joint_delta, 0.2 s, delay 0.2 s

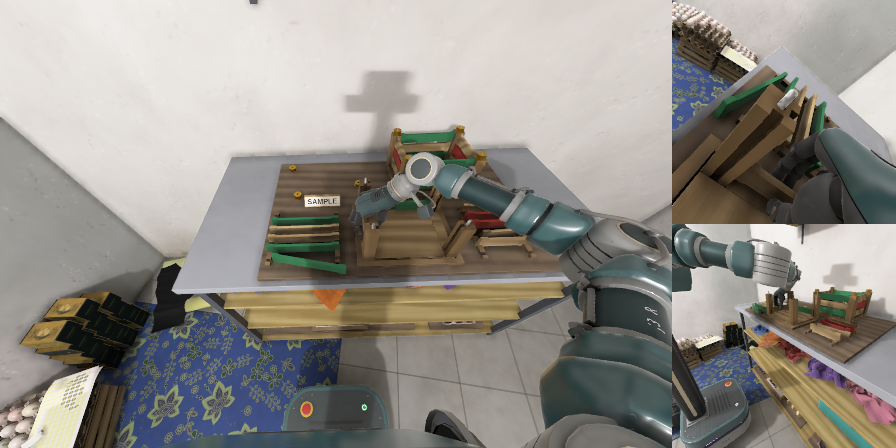R joints 72 50 -80 94 110 -61 -57, 518 -113 859, 1 7 -100, -1 100 7, 15, tips 15 32 124, 23 62 125, 6 62 125, -10 41 62, -22 40 57. Torso joints 641. Base. Camera 130 -29 1359, 63 0 -77, -2 -100 -2

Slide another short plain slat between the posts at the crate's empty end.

R533509520519508470548501t500500500i500500500m500500500r500499504l500500501 B500500500
